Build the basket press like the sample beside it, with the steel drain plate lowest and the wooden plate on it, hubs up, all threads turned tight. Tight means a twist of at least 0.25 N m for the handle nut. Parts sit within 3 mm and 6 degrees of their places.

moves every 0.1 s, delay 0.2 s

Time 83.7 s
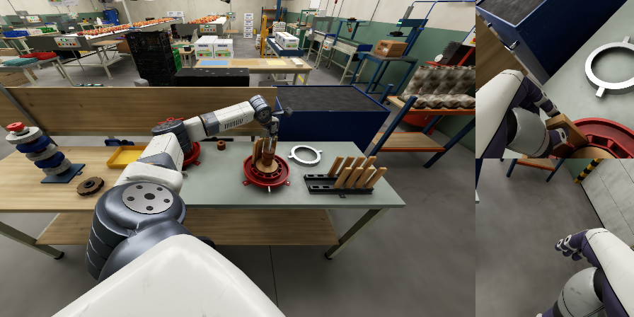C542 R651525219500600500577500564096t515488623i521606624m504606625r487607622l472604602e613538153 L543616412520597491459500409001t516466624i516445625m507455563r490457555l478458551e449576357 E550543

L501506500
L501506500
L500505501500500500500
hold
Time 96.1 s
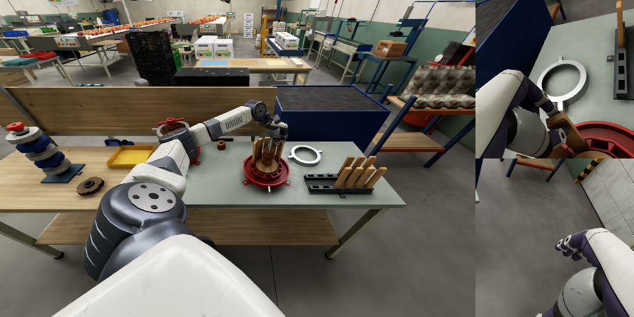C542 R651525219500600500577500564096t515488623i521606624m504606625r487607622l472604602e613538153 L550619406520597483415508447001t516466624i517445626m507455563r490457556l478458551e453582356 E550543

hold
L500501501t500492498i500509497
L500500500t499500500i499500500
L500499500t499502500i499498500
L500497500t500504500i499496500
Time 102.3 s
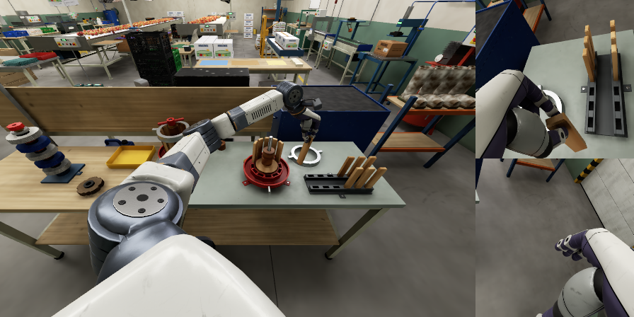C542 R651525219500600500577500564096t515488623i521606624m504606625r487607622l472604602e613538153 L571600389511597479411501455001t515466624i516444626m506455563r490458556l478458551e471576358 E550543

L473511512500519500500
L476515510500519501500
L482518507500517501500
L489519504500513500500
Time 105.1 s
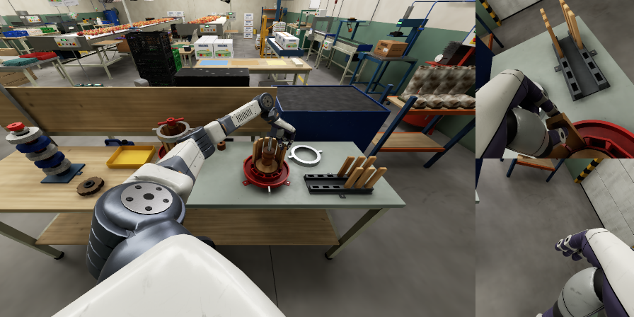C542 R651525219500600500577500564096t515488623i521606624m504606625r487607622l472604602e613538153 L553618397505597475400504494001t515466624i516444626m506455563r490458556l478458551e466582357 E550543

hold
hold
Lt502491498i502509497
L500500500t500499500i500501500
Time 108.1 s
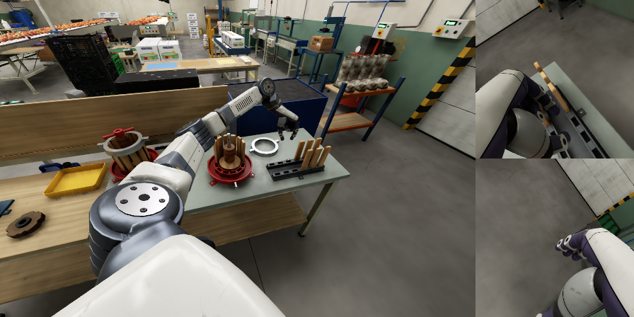C542 R651525219500600500577500564096t515488623i521606624m504606625r487607622l472604602e613538152 L553603396505597474400504494013t515473624i515433625m507457574r490460566l478461560e466576358 E550543

L500500500500500499500 B500500440
B500500450
B500500463
B500500476
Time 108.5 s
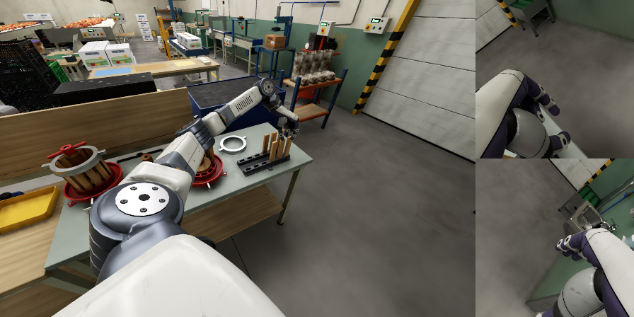C542 R651525219500600500577500564096t515488623i521606624m504606625r487607622l472604602e614538155 L553603397505597474400504494013t515473624i515433625m507457574r490460566l478461560e463576358 E550543

hold
hold
hold
hold
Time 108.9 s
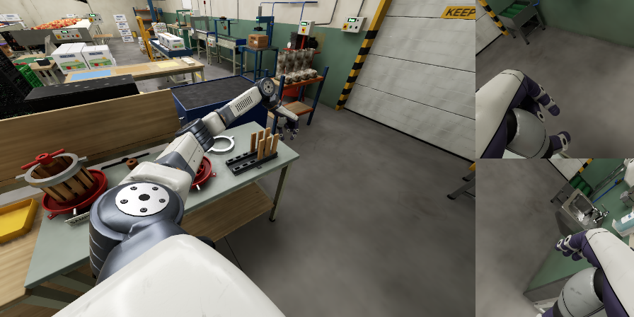C542 R651525219500600500577500564096t515488623i521606624m504606625r487607622l472604602e613538153 L553603397506597475400504494013t515473624i515433625m507457574r490460566l478461560e466576359 E550543

hold
hold
L497500503501495501500t500502500i500499500
L494500507501490503500
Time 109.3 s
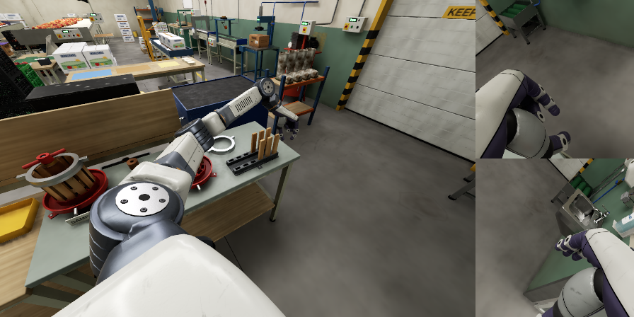C542 R651525219500600500577500564096t515488623i521606624m504606625r487607622l472604602e613538153 L553603396506597474400504494013t515473624i515433625m507457574r490460566l478461560e466576358 E550543

L490500510501486504500
L489499511502483504500
L489499512502482505500
L489499512502482505500
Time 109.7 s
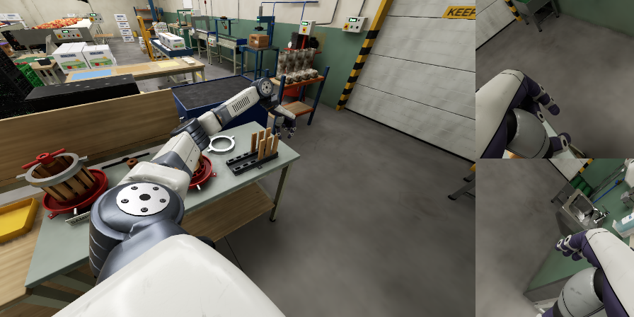C542 R651525219500600500577500564096t515488623i521606624m504606625r487607622l472604602e613538152 L550603400505597477402500479015t515474624i515432625m507457574r490460566l478461560e463576358 E550543

L490500512503481505500
L489501513503481506500
L489500513502482506500
L489499513502482505500
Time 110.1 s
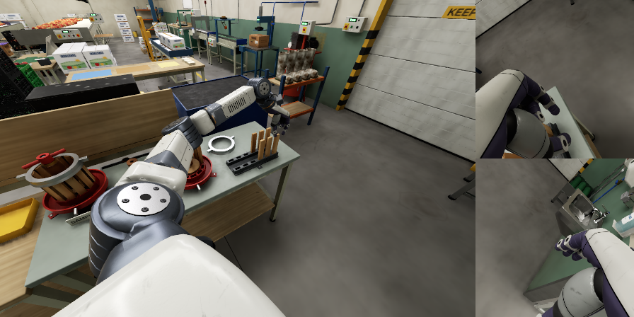C542 R651525219500600500577500564096t515488623i521606624m504606625r487607622l472604602e613538153 L545603405504598482412495454015t515474624i515432625m507457574r490460566l478461560e457574358 E550543

L490500513502481505500
L490500512502481505500
L490501512502482505500
L490501513503482506500
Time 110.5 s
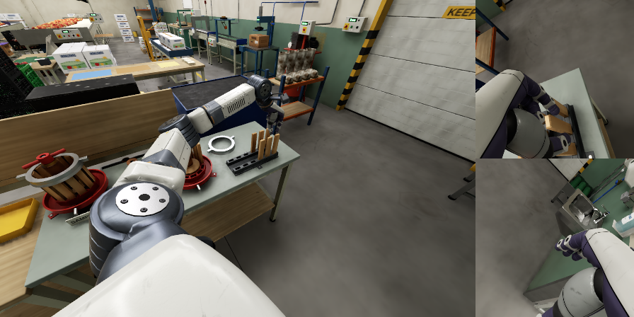C542 R651525219500600500577500564096t515488623i521606624m504606625r487607622l472604602e613538153 L541603411501599485428490431015t515474624i515432625m507457574r490460566l478461560e455573358 E550543

L490501513503482506500
L490500513502481505500
L490502513502481505500
L491501514502482506500
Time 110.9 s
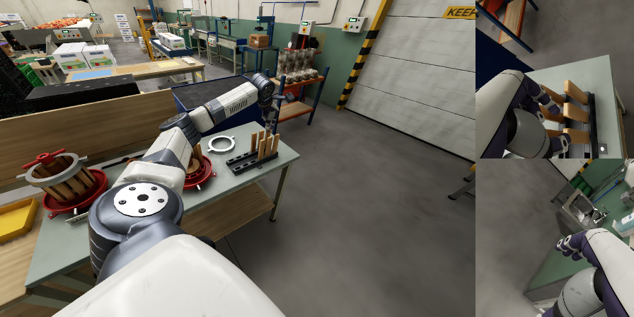C542 R651525219500600500577500564096t515488623i521606624m504606625r487607622l472604602e613538153 L536604416497599488449488415015t515474624i515432625m507457574r490460566l478461560e456571359 E550543

L491502514503482506500
L490502513503482505500e512495503
L490503513502481505500e513495502
L490503513502481505500
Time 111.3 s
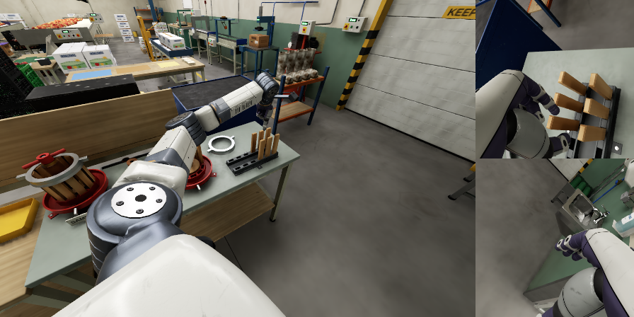C542 R651525219500600500577500564096t515488623i521606624m504606625r487607622l472604602e613538153 L532604422492599490475488404015t515474624i515432625m507457574r490460566l478461560e460571359 E550543

L491504512502482506500
L490505513502482506500
L491506513503482506500
L491507512503482505500
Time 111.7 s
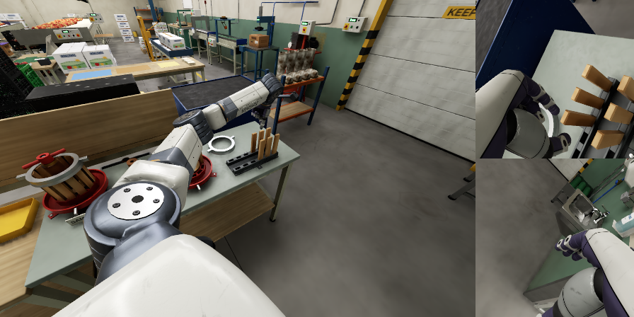C542 R651525219500600500577500564096t515488623i521606624m504606625r487607622l472604602e613538153 L528606427488599490502490401015t515474624i515432625m507457574r490460566l478461560e466569360 E550543

L491509510502481505500
L492511509502481505500
L494513508502482506500
L496515506502483506500
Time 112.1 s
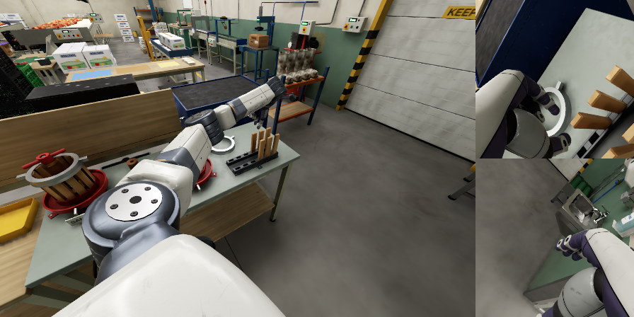C542 R651525219500600500577500564096t515488623i521606624m504606625r487607622l472604602e613538153 L524609432484598489530494405015t515474624i515432625m507457574r490460566l478461560e475569359 E550543

L498517503502488504500
L499517501502493502500
L499511500501497501500
hold
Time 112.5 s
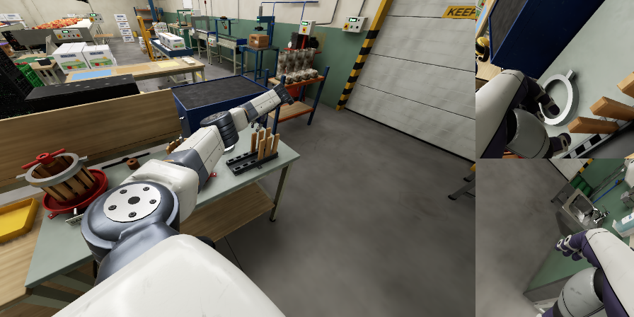C542 R651525219500600500577500564096t515488623i521606624m504606625r487607622l472604602e613538153 L522615434480597488549499413015t515474624i515432625m507457574r490460566l478461560e486569358 E550543

hold
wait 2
Le503505499
Le505509498
Le505512496
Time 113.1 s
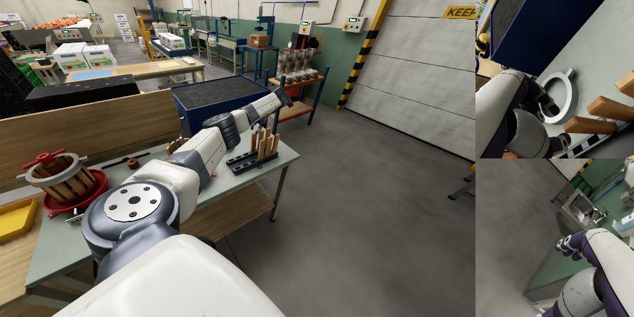C542 R651525219500600500577500564096t515488623i521606624m504606625r487607622l472604602e613538153 L522617434479597488550500414015t515474624i515432625m507457574r490460566l478461560e488570357 E550543

Le505511496
Le506510496
Le507509496
Le508510495
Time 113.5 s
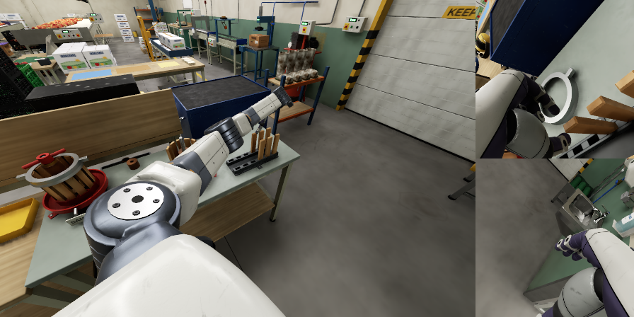C542 R651525219500600500577500564096t515488623i521606624m504606625r487607622l472604602e613538153 L522617434479597488550500414015t515474624i515432625m507457574r490460566l478461560e489574355 E550543

hold
L500501500e506505497
hold
hold
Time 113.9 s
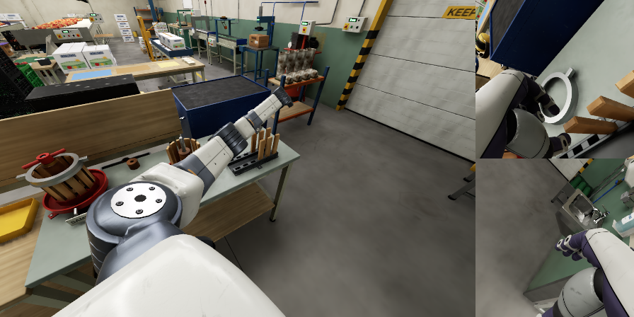C542 R651525219500600500577500564096t515488623i521606624m504606625r487607622l472604602e613538153 L522617434479597488550500414015t515474624i515432625m507457574r490460566l478461560e492578354 E550543

hold
L500510500t500495500i500505500
L500520501
L501523501i500506500
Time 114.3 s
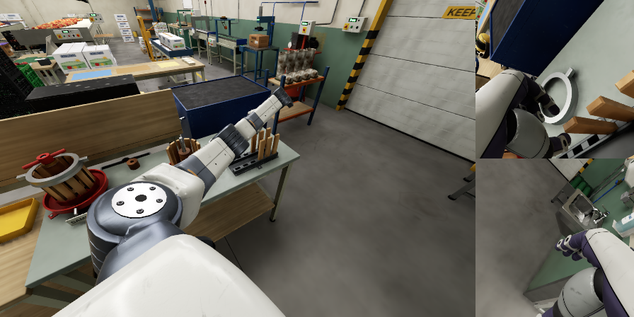C542 R651525219500600500577500564096t515488623i521606624m504606625r487607622l472604602e613538152 L522617434479597488550500414015t515474624i515432625m507457574r490460566l478461560e493579353 E550543

L501519500t500496500i500506500
L500511500t500497500i501506500
Lt500497500i501506500
L500500500t500496500
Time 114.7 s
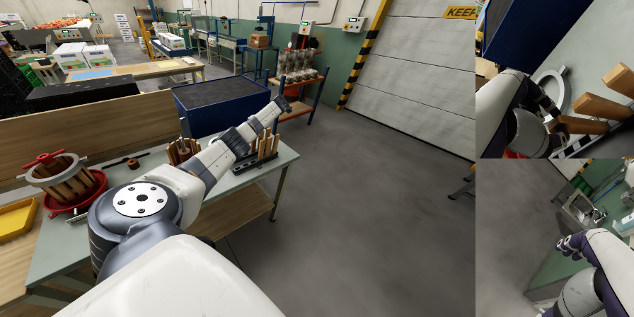C542 R651525219500600500577500564096t515488623i521606624m504606625r487607622l472604602e613538152 L522626434479597488550500414007t515469624i515438626m507457574r490460566l478461560e494581352 E550543

Lt500498500i500501500
Lt501494498i501507497l501499499
L500498500t501489496i502514495m500500497r500500497l501499498
L500488500t502484494i503518493l501500497
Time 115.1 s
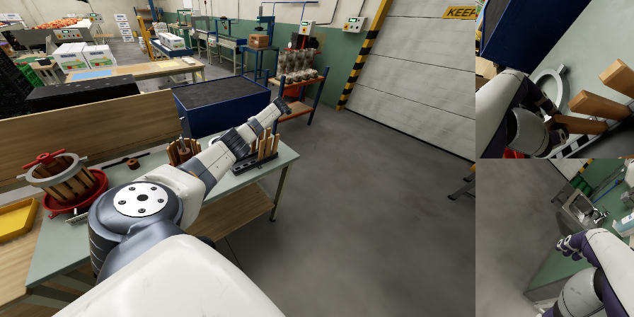C542 R651525219500600500577500564096t515488623i521606624m504606625r487607622l472604602e613538153 L522627434479597488550500414002t515467625i516442626m507457574r490460566l478461560e494581352 E550543

L499476500m500500497r500500497l501500497
L498470499500505500500t502483494m500500497r500500497
L495471496500511500500m500500497r500500497l501500498
L490477492500516500500m500500497r500500497l500500498
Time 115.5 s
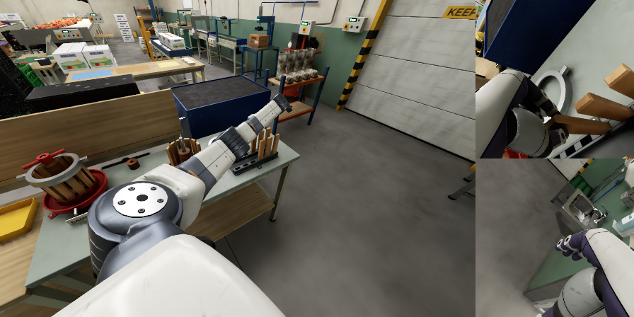C542 R651525219500600500577500564096t515488623i521606624m504606625r487607622l472604602e613538152 L522622434479597488550500414001t515466624i516445625m507457571r490460563l479461557e493580352 E550543

L485483489499518500500
L481487487499519500500t501484495m500500497r500499497l500500498
L480489485500519500500
L480491484500519500500
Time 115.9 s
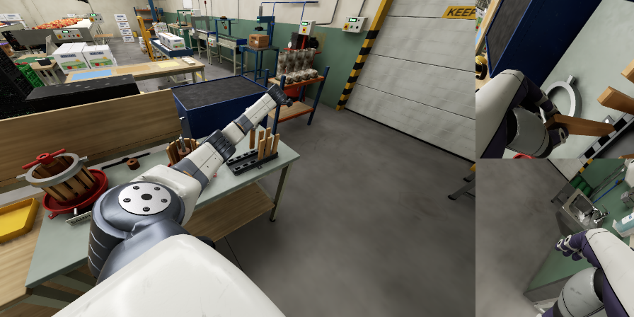C542 R651525219500600500577500564096t515488623i521606624m504606625r487607622l472604602e613538152 L517611431477597493529500404000t515466624i516444625m507456567r490460560l479461554e476587354 E550543

L480492485499519500500m500500497r499499498l500499499
L479493485499519500500e453501496
L478494485500519499500
L477495485500519499500t502484494m500499499r500498499l500499499
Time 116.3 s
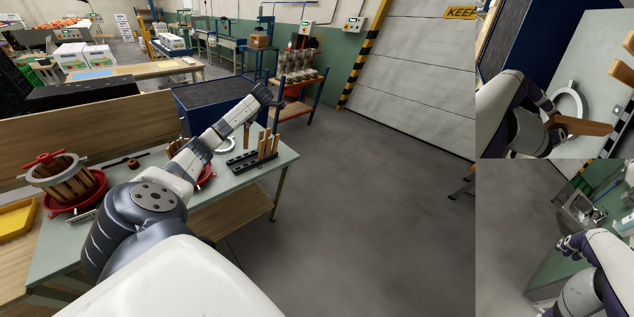C542 R651525219500600500577500564096t515488623i521606624m504606625r487607622l472604602e613538152 L510608426475597499505500400001t515466624i516444625m507456565r490459557l479461553e462590353 E550543

L478495486499519500500
L478495486499519500500
L478495486500519500500
L477495485500519500500
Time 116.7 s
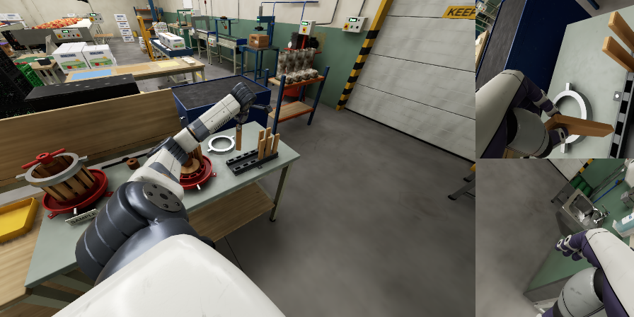C542 R651525219500600500577500564096t515488623i521606624m504606625r487607622l472604602e613538153 L500605419476597507473500404001t515466624i516444625m507455563r490457556l478459551e437587349 E550543

L477496485499519500500
L478496485499519500500
L479497486499519499500
L477497486500519500500
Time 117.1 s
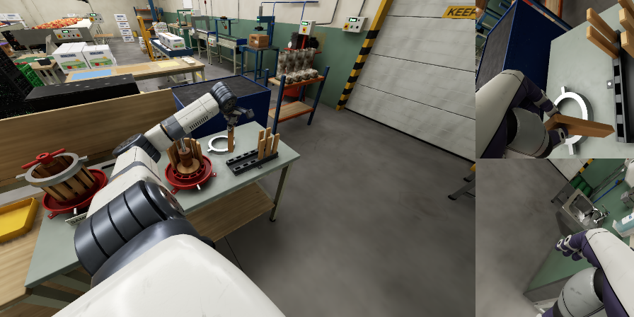C542 R651525219500600500577500564096t515488623i521606624m504606625r487607622l472604602e613538153 L491603414478597512451500413001t515466624i516444625m507455563r490457556l478459551e423580344 E550543

L476498487500518500500
L475498487500518500500
L475498487499519500500
L475499487500519500500
